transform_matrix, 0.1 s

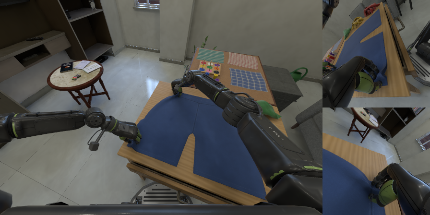R 695 -101 777, 5 -5 -100, 79 62 1, 21, tips 15 18 124, 21 54 126, 4 54 125, -12 54 122, -27 55 109. L 348 144 776, 3 -1 -100, 0 100 -1, 18, tips 15 -33 125, 21 -70 125, 4 -61 126, -12 -53 122, -28 -55 109. Base. Head 0 50. Camera 99 1 1336, 64 0 -77, 0 -100 0
right matrix: -0.615 0.787 0.051 0.695 0.786 0.617 -0.046 -0.101 -0.067 0.012 -0.998 0.777; gripper: 0.021; thumb: 0.015 0.018 0.124; index: 0.021 0.054 0.126; middle: 0.004 0.054 0.125; ring: -0.012 0.054 0.122; little: -0.027 0.055 0.109
left matrix: -1.000 -0.002 0.031 0.348 -0.002 1.000 -0.005 0.144 -0.031 -0.005 -1.000 0.776; gripper: 0.018; thumb: 0.015 -0.033 0.125; index: 0.021 -0.070 0.125; middle: 0.004 -0.061 0.126; ring: -0.012 -0.053 0.122; little: -0.028 -0.055 0.109
base: 0.000 0.000 0.000
head: 0.000 0.871

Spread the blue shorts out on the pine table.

right matrix: -0.615 0.787 0.048 0.694 0.785 0.617 -0.049 -0.102 -0.068 0.007 -0.998 0.773; gripper: 0.014; thumb: 0.015 0.020 0.125; index: 0.021 0.048 0.125; middle: 0.004 0.049 0.125; ring: -0.012 0.049 0.122; little: -0.027 0.050 0.109
left matrix: -1.000 -0.003 0.027 0.348 -0.003 1.000 0.001 0.146 -0.027 0.001 -1.000 0.773; gripper: 0.013; thumb: 0.015 -0.038 0.125; index: 0.021 -0.071 0.125; middle: 0.004 -0.060 0.125; ring: -0.012 -0.047 0.122; little: -0.028 -0.050 0.109
